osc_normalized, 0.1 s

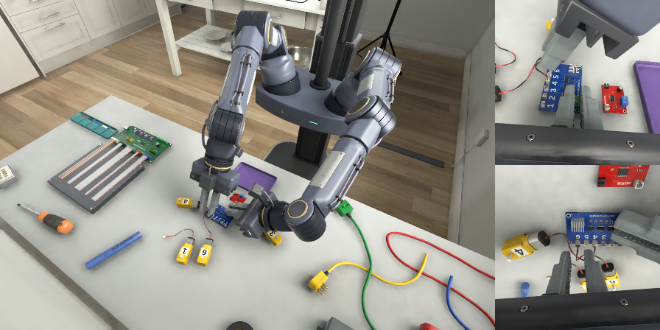R 733 -23 38, 46 -2 -89, -6 100 -6, 15. L 698 27 22, 0 -85 -53, -100 0 0, 6. Camera 989 257 610, -57 -35 -74, -52 85 -1

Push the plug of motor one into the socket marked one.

[-0.014, -0.005, 0.016, -0.070, -0.015, 0.090, 0.72, 0.000, 0.000, 0.000, 0.000, 0.000, 0.000, 0.92]
